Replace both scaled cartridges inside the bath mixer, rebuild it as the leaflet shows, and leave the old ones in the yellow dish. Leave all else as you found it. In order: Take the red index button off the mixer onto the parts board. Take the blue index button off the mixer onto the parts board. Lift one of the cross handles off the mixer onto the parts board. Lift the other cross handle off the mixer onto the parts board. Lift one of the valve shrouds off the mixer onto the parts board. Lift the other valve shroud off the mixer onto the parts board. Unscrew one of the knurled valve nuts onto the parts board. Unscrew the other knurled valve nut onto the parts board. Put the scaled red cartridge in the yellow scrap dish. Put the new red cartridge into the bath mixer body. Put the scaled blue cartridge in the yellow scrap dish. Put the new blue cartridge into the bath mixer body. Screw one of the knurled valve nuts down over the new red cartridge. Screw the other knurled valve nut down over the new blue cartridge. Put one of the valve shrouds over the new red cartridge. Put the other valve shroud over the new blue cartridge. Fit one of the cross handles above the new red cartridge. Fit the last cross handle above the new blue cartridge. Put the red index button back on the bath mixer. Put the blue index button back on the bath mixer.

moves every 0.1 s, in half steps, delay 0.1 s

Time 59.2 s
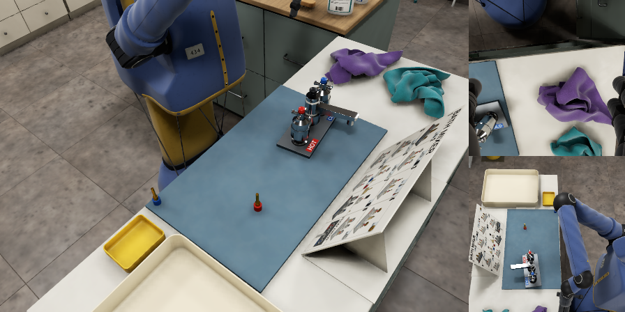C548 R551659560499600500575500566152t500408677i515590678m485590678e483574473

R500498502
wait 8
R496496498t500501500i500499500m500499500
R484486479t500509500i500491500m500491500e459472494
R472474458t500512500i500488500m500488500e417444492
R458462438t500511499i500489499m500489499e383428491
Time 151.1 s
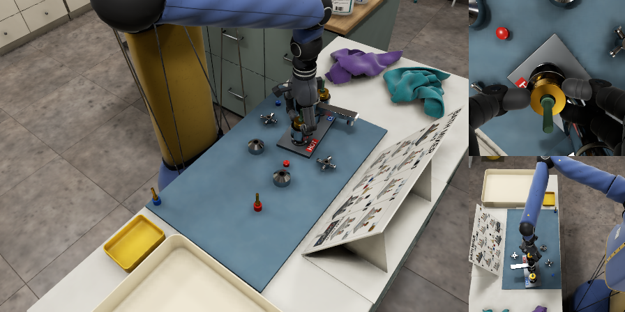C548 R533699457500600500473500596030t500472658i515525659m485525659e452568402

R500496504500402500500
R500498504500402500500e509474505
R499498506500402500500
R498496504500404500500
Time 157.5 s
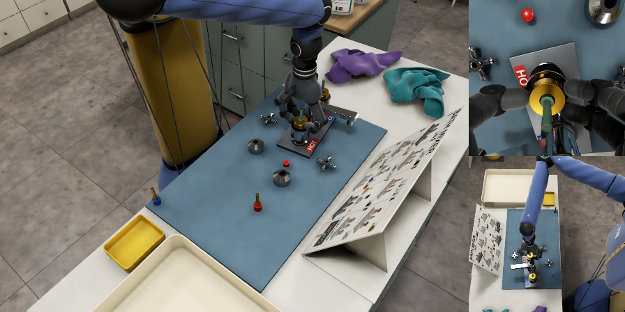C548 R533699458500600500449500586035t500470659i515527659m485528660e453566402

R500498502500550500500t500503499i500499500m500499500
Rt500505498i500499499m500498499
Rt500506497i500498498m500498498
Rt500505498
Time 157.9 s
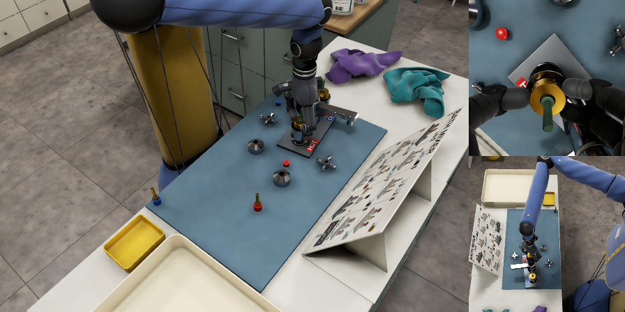C548 R533699457500600500478500598032t500471658i515526660m485526660e452568401

Rt500505498i500496499m500497499
Rt500505499
Rm500497499
hold
R500498504498490500500m500497499
R500498504498454500500e511486505
R500498504500418502500
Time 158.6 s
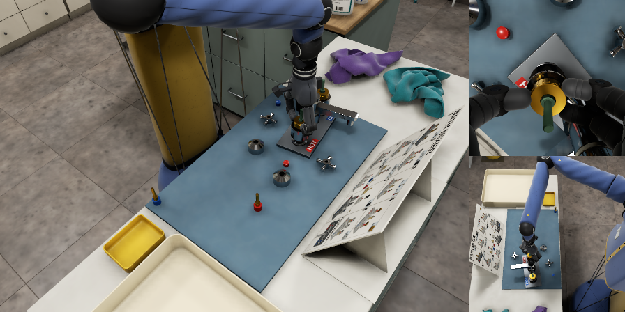C548 R533699457500600500475500597030t500473658i515525659m485525659e452568402

R500498504500404502500
R498498504500404500500e509472505
R498498504500402500500
R498498504500402500500
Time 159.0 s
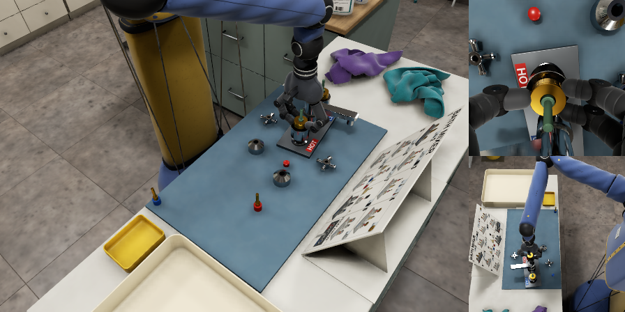C548 R533699457500600500421500561029t500473658i515525659m485525659e455562403

R498498504500404500500
R498498504500404500500e507472505
R498498502500422500500t500503499i500498500m500498500
R498498502500460500500t500501500i500499500m500499500
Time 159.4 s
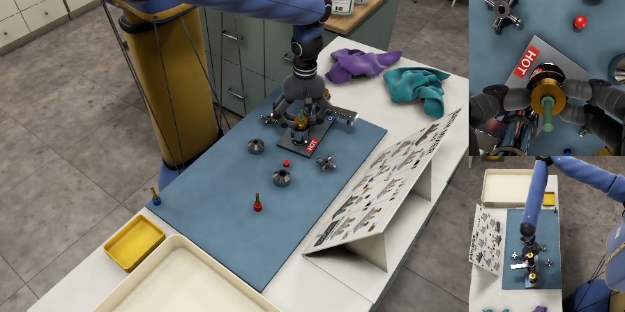C548 R533699458500600500400500493029t500473658i515525659m485525659e458556405

R498498502500508500500t500499500i500501500m500501500
R498498502500558500500t500498500i500502500m500503500
R500498502500588500500e485528489
R500498502500596500500i500502500
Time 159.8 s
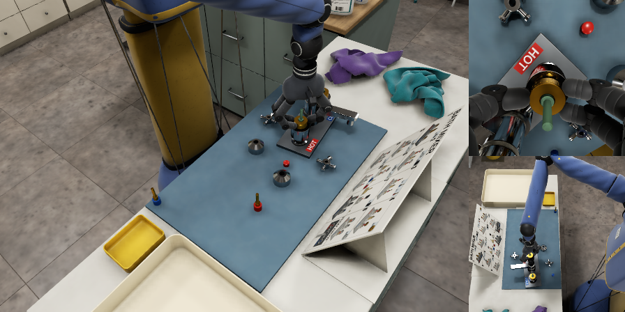C548 R533699458500600500400500495032t500471659i515526659m485526660e457556404

R500498502500596500500e485530491
R500498504500596500500
R500498504498596500500
R500498502498596500500e491526495
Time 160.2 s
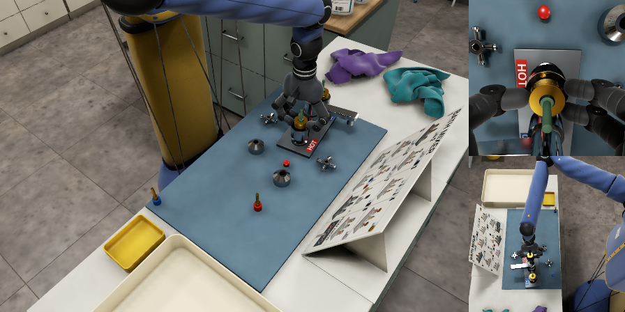C548 R533699458500600501422500563035t500470659i515527659m485528660e454563403

R500500504500594500500t500502500i500499501m500499501
R500498504500566500500i500500501m500499500
R498498502500528500500t500504499i500498500m500498500
Rt500506498i500497499m500497499
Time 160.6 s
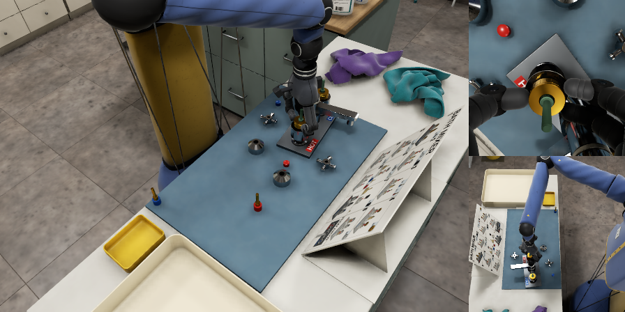C548 R533699458500600500476500597034t500470659i515527660m485527660e452568402

R500498504498496500500t500506497i500496498m500497498
R500498504498468500500
R501496506500430500500t500506498i500497499m500497499e506482503
R501496506500408500500
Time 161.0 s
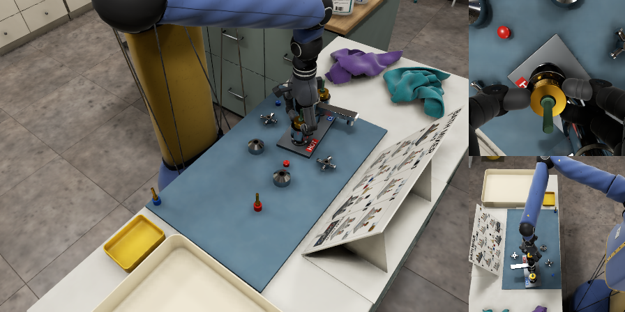C548 R533699457500600500462500593030t500473658i515525659m485525659e453566402

R500496504500402500500e509474505
R498496504500402500500
R499496506500402500500e509472505
R498496504500402500500
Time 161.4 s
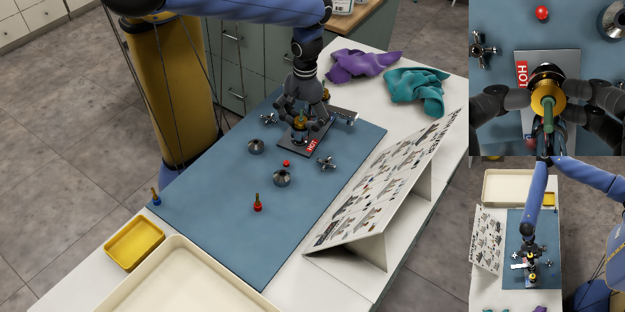C548 R533699457500600500415500552030t500473658i515525659m485525659e455562403

R498498504500402500500e511470507
R498496504500410500500t500504498i500498499m500498499
R498496504498444500500t500501500i500499500m500499500
R498498502500488500500t500499500i500501500m500501500
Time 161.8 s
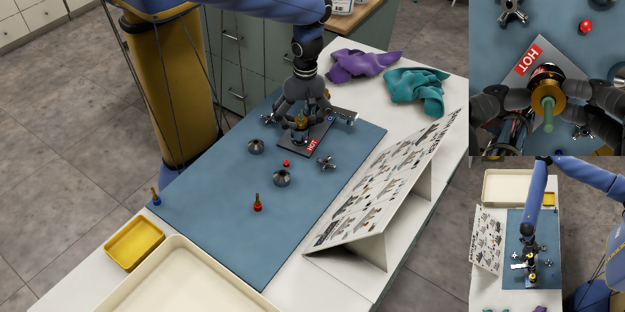C548 R533699458500600500401500484030t500473658i515525659m485525659e458555405

R498498502500540498500t500498500i500502500m500502500
R498498502500580498500t500498500i500502500m500502500e485526491
R498498502500596500500i500502500
R500498502500596500500m500501500
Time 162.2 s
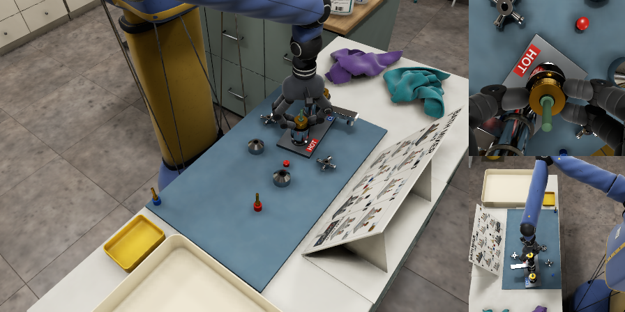C548 R533699458500600500400500506034t500470659i515527660m485527660e456557404

R500498502500596500500e491530495
R500498504500596500500
R500496504500594500500
R500500504500594500500
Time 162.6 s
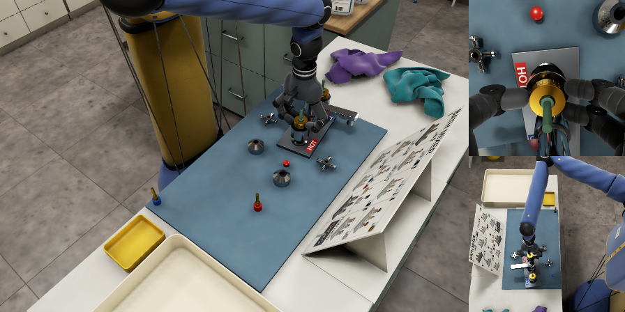C548 R533699457500600500430500572035t500470659i515528660m485527660e454563402

R500498502498580500500t500501499i500499500m500499500e494522497
R500498502498544500500t500503499
Rt500505498i500497499m500497499
Rt500506498i500496499m500496499
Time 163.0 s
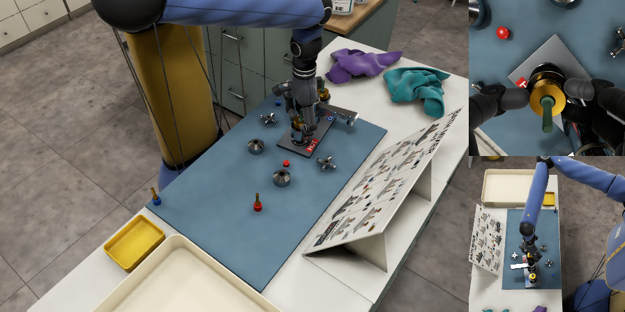C548 R533699457500600500478500597034t500470658i515527660m485527660e452568402

R500498504500482500500
R500496504500444500500t500505498i500497499
R500496504500414502500e511478505
R501498506500404502500t500505498i500497499m500497499
